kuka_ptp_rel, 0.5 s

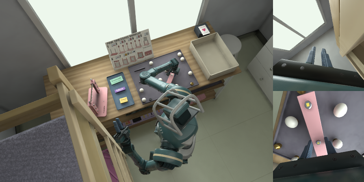R joints 72 20 114 110 -68 -79 145, 120 -572 72, 0 -1 -100, 98 -19 0, 39. L joints 22 9 -9 138 65 -25 115, 395 89 567, 44 -57 69, 24 82 53, 20. Torso joints 420. Base. Camera 124 388 1800, 15 -39 -91, -97 -23 -6

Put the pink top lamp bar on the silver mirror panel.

R: PTP_REL {A1 0.56, A2 -3.91, A3 -12.54, A4 1.12, A5 5.82, A6 2.08, A7 -12.41}
R: GRIP(29.5)
L: PTP_REL {A1 -0.15, A2 0.13, A3 -0.09, A4 0.00, A5 0.17, A6 0.20, A7 -0.21}
SET_torso({t1 0.8})
